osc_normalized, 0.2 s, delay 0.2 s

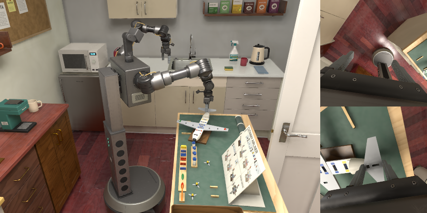R 588 -221 130, 1 0 -100, 69 72 0, 49. L 524 355 384, 0 0 -100, 0 -100 0, 110. Base. Camera -507 -1650 1080, 38 80 -46, 90 -44 -2

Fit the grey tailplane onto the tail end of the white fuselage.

[-0.007, -0.005, -0.025, -0.004, 0.006, -0.001, 0.23, 0.000, 0.000, 0.000, 0.000, 0.000, 0.000, -1.00, 0.000, 0.000, 0.000]
